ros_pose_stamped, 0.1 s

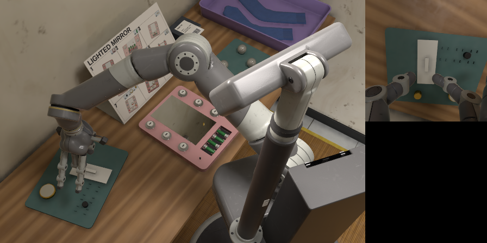R 387 539 119, 0 -1 -100, -82 57 0, 31, tips 0 -32 176, 30 120 161, 0 22 178, -30 125 157. Base. Camera -357 431 1270, 55 -18 -81, -31 -95 0
pose: {position: {x: 0.3870, y: 0.5389, z: 0.1194}, orientation: {x: 0.465, y: -0.885, z: 0.002, w: 0.002}}
gripper: {position: 0.0308}
thumb: {thumb_x: 0.0000, thumb_y: -0.0321, thumb_z: 0.1762}
index: {index_x: 0.0303, index_y: 0.1196, index_z: 0.1615}
middle: {middle_x: 0.0000, middle_y: 0.0220, middle_z: 0.1780}
ring: {ring_x: -0.0303, ring_y: 0.1249, ring_z: 0.1567}
base: {forward: 0.0000, left: 0.0000, turn_left: 0.000}

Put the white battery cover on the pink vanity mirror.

pose: {position: {x: 0.3875, y: 0.5454, z: 0.1139}, orientation: {x: 0.467, y: -0.884, z: -0.002, w: -0.001}}
gripper: {position: 0.0248}
thumb: {thumb_x: 0.0000, thumb_y: -0.0296, thumb_z: 0.1752}
index: {index_x: 0.0303, index_y: 0.1236, index_z: 0.1585}
middle: {middle_x: 0.0000, middle_y: 0.0161, middle_z: 0.1766}
ring: {ring_x: -0.0303, ring_y: 0.1219, ring_z: 0.1592}
